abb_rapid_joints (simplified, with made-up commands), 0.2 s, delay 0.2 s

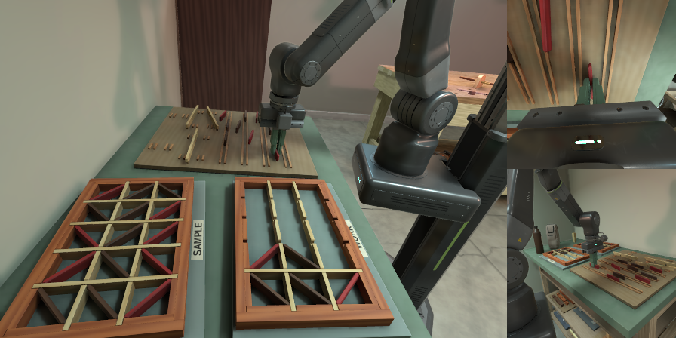R joints -31 31 106 0 43 -78, 431 144 33, 0 0 -100, -95 -33 0, 5. Torso joints 438. Camera 388 796 368, 13 -84 -53, -98 -20 8
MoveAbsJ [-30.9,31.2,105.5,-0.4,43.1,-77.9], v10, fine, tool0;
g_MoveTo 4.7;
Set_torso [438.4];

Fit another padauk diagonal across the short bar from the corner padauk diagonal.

MoveAbsJ [-33.7,27.3,103.5,-0.1,49.4,-77.8], v150, fine, tool0;
g_MoveTo 0.0;
